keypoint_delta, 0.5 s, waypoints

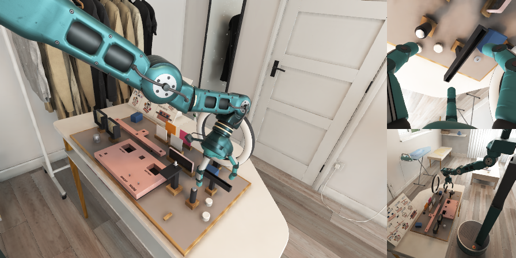R 117 463 513, 3 100 3, 67 -5 74, 113, tips 0 -67 153, 55 32 153, -55 32 153. Base. Camera 595, 6 51 86, 99 -11 0

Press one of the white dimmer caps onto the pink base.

R522493471553500514448499496t500515500i482489500m518489500
